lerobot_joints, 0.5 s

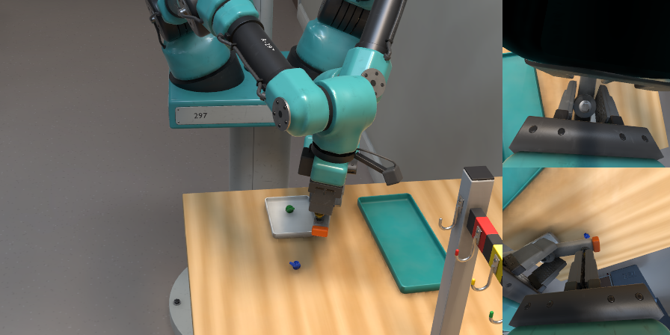R joints -16 67 42 155 -81 -52, 766 24 148, -3 -10 -99, 96 -26 0, 3. L joints -12 46 93 107 -14 -122, 706 43 117, 62 -17 -77, -26 -97 0, 32. Camera 1777 -190 868, -84 8 -54, 8 100 2
{"right_j1.pos": -15.9, "right_j2.pos": 67.1, "right_j3.pos": 42.3, "right_j4.pos": 155.3, "right_j5.pos": -80.8, "right_j6.pos": -52.3, "right_grip.pos": 3, "left_j1.pos": -12.3, "left_j2.pos": 45.5, "left_j3.pos": 93.1, "left_j4.pos": 107.4, "left_j5.pos": -14.3, "left_j6.pos": -122.3, "left_grip.pos": 34}

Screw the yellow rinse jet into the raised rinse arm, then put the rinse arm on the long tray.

{"right_j1.pos": -15.8, "right_j2.pos": 67.3, "right_j3.pos": 42.4, "right_j4.pos": 155.3, "right_j5.pos": -80.5, "right_j6.pos": -52.2, "right_grip.pos": 0, "left_j1.pos": -12.3, "left_j2.pos": 45.5, "left_j3.pos": 93.1, "left_j4.pos": 107.5, "left_j5.pos": -14.3, "left_j6.pos": -122.4, "left_grip.pos": 0}
